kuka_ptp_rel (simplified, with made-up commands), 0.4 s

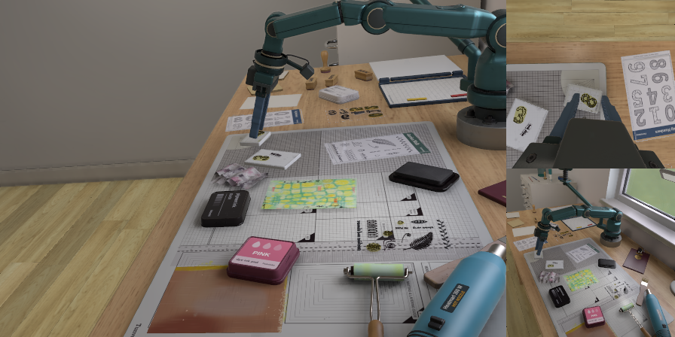R joints 28 72 27 -2 64 5, 407 -273 29, 25 -17 -95, -54 -84 0, 42. Camera 712 775 412, -24 -88 -40, -94 31 -12

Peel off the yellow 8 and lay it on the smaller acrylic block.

PTP_REL {A1 -0.01, A2 -0.05, A3 -2.22, A4 0.03, A5 2.26, A6 -0.06}
GRIP(47.1)
